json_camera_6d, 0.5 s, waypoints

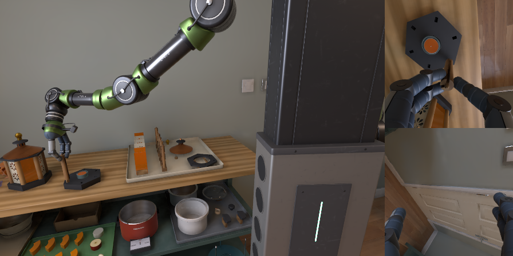R 558 -92 1087, 10 27 96, 3 -96 27, 126, tips 0 -75 146, 12 74 147, -12 74 147. L -536 116 861, 4 95 32, -1 32 -95, 9, tips 0 14 144, 12 -13 146, -12 -12 146. Base. Camera 487, -3 -96 -29
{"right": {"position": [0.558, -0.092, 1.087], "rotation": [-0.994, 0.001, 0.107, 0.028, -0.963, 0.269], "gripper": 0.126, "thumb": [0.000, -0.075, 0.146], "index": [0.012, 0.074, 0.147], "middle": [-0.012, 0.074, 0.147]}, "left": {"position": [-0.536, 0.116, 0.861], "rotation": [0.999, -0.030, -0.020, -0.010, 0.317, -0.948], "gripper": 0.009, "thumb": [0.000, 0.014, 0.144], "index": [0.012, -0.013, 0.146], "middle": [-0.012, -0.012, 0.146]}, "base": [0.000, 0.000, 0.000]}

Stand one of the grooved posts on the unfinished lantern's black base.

{"right": {"position": [0.558, -0.092, 1.087], "rotation": [-0.994, 0.000, 0.107, 0.029, -0.963, 0.268], "gripper": 0.126, "thumb": [0.000, -0.075, 0.146], "index": [0.012, 0.074, 0.147], "middle": [-0.012, 0.074, 0.147]}, "left": {"position": [-0.536, 0.123, 0.862], "rotation": [0.999, -0.030, -0.021, -0.010, 0.317, -0.948], "gripper": 0.000, "thumb": [0.000, 0.007, 0.142], "index": [0.012, -0.007, 0.144], "middle": [-0.012, -0.006, 0.144]}, "base": [0.000, 0.000, 0.000]}
